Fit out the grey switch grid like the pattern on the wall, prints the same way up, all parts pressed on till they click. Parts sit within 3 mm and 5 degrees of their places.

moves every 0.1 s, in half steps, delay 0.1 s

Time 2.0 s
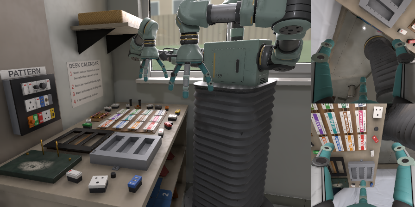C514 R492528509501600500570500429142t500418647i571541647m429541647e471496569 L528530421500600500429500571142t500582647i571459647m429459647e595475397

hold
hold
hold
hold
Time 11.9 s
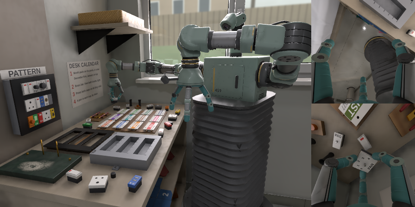C514 R424575606500600500401500490045t500475646i529516646m470516646e494523612 L528548421500600500429500571142t500582647i571459647m429459647e595494397

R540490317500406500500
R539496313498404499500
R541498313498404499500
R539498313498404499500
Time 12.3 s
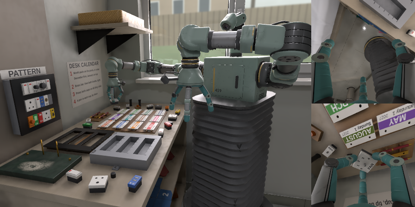C514 R429573578500600501417500444045t500475646i529516646m470516646e490525608 L528548421500600500429500571142t500582647i571459647m429459647e595494397

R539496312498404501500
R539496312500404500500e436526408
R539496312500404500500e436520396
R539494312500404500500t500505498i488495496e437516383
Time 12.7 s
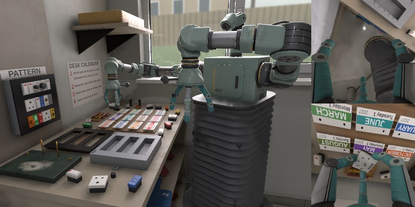C514 R434574549500600500456500410045t500475646i529516646m470516646e482529596 L528548421500600500429500571142t500582647i571459647m429459647e595494397

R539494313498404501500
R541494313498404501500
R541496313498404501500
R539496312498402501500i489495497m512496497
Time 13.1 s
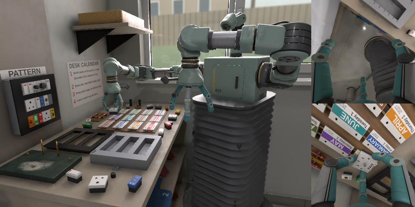C514 R440573520500600500506500400045t500475646i529516646m470516646e473531577 L528548421500600500429500571142t500582647i571459647m429459647e595494397

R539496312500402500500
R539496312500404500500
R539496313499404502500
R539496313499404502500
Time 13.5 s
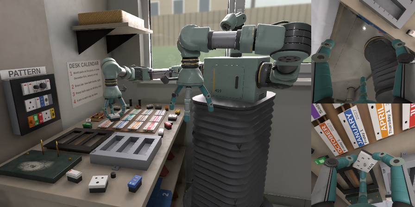C514 R445573491501600500555500416045t500475646i529516646m471516646e468529552 L528548421500600500429500571142t500582647i571459647m429459647e595494397

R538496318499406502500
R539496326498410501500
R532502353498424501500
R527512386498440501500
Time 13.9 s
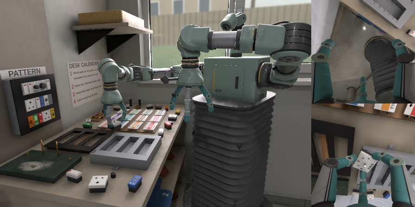C514 R451573463501600500588500453045t500475646i529516646m471516646e471526527 L528548421500600500429500571142t500582647i571459647m429459647e594494397

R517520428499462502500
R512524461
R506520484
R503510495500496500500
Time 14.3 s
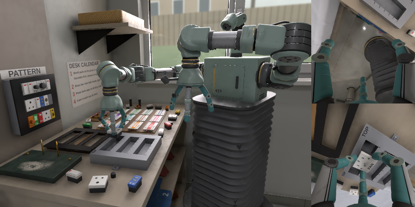C514 R453577451500600500596500472045t500475646i529516646m471516646e474526518 L528548421500600500429500571142t500582647i571459647m429459647e594494397

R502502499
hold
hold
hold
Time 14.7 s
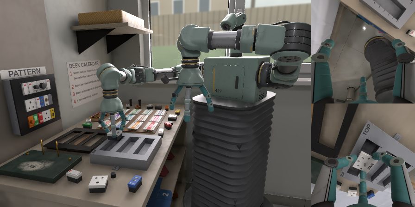C514 R453578450500600500596500474045t500475646i529516646m471516646e474527517 L528548421500600500429500571142t500582647i571459647m429459647e594494397

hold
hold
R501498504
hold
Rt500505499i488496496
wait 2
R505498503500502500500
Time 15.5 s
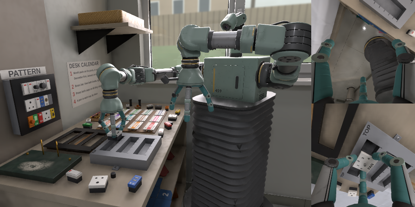C514 R453578451500600500596500474045t500475646i529516646m470516646e474527518 L528548421500600500429500571142t500582647i571459647m429459647e594494397

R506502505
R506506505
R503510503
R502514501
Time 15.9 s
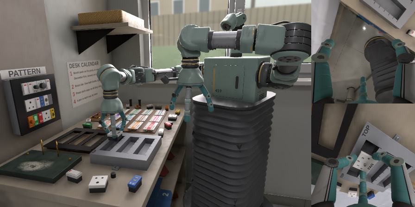C514 R453579451500600500596500473045t500475646i529516646m470516646e474528518 L528548421500600500429500571142t500582647i571459647m429459647e594494397

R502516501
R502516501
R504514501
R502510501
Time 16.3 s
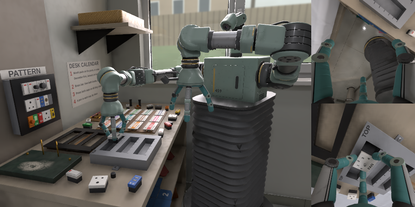C514 R453582451500600500596500473045t500475646i529516646m470516646e474529518 L528548421500600500429500571142t500582647i571459647m429459647e594494397

hold
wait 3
Rt500502499i494498498m506498498
Rt500499500i499500500m501500500
Rt500498500i501501500m499501500
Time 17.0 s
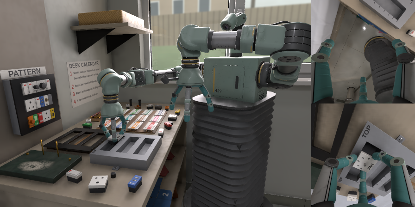C514 R453583451500600500596500473047t500474646i530517646m470517646e474530518 L528548421500600500429500571142t500582647i571459647m429459647e594494397

Rt500497500i502501500m498501500
Rt500496500i503502500m497502500
Rt500490500i506504500m494504500
Rt500491500i504503500m496503500
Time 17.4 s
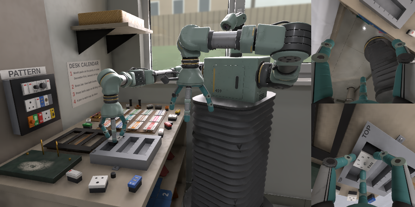C514 R453583451500600500596500473056t500469646i533519646m466519646e474530518 L528548421500600500429500571142t500582647i571459647m429459647e594494397

Rt500493500i500501500m499501500
Rm502499500
hold
R504492501
R504482501
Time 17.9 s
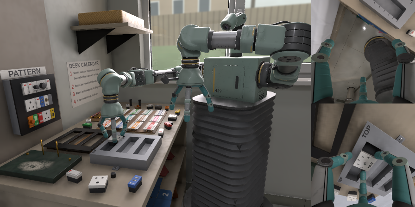C514 R453583451500600500596500473062t500462646i534520646m466519647e474530518 L528548421500600500429500571142t500582647i571459647m429459647e594494397

R504474501t500508500i494496500m507496500
R502470501t500511500i490494500m510494500
R502476501t500511500i490494500m510494500
R504482501t500512500i490494500m511494500
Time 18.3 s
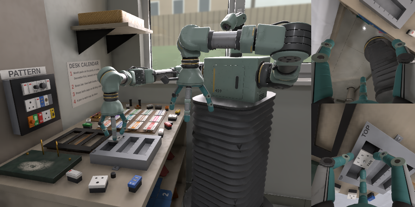C514 R453580451500600500596500473046t500470646i527516646m473515647e474528518 L528548421500600500429500571142t500582647i571459647m429459647e594494397

R508490500t500507500m507496500
R510494499t500510496i487492495m514492494
Rt500502500i498499500m503499500
Rt500506498i493496497m508496497
